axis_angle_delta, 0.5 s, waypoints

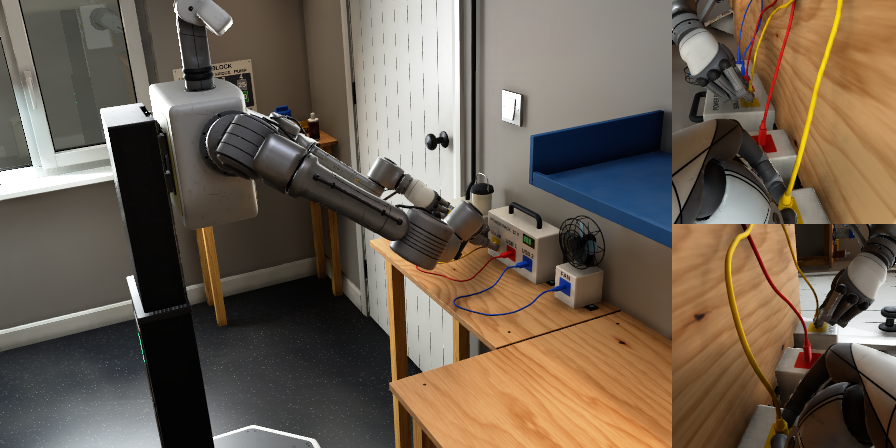R 761 -67 44, 76 -1 -65, 1 100 0, 0, tips 18 40 123, 19 61 124, 7 49 67, -11 46 60. L 761 175 44, 77 2 -64, -2 100 0, 0, tips 18 -40 122, 19 -62 123, 7 -48 68, -11 -47 60. Camera -213 -1528 845, 32 87 -38, 93 -37 -7

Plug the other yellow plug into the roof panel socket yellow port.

right position: -0.2 -0.1 0.0; rotation: 0.56 -0.32 -0.77 0.1; thumb: 0.0 -0.1 0.0; index: 0.0 0.1 0.0; middle: 0.0 0.0 0.0; ring: 0.0 0.1 -0.1
left position: -0.3 0.0 0.1; rotation: -0.49 0.73 -0.48 0.1; thumb: 0.0 0.1 0.0; index: 0.0 -0.1 0.0; middle: 0.0 0.0 0.0; ring: 0.0 0.0 0.0
